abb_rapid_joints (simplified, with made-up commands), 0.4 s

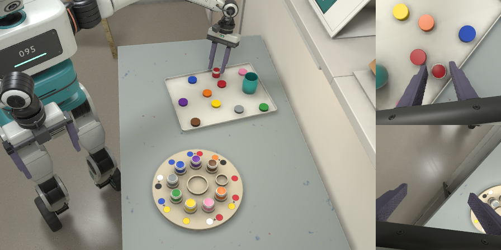R joints 116 25 -95 87 -67 97 -118, 466 -100 313, 0 0 -100, 0 100 0, 128. L joints 101 98 -122 57 -60 79 -114, 256 679 51, 14 -31 -94, -92 -40 0, 46. Torso joints 377. Camera 1108 -157 1123, -49 39 -78, 62 79 1
T_ROB_R: MoveAbsJ [115.6,24.9,-94.8,86.7,-67.1,97.4,-117.7], v10, fine, tool0;
T_ROB_R: g_MoveTo 128.0;
T_ROB_L: MoveAbsJ [101.4,98.3,-122.4,56.7,-60.3,79.0,-114.3], v10, fine, tool0;
T_ROB_L: g_MoveTo 45.6;
Set_torso [377.3];

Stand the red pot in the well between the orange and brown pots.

T_ROB_L: MoveAbsJ [100.2,96.8,-126.0,55.4,-56.5,76.2,-116.2], v40, fine, tool0;
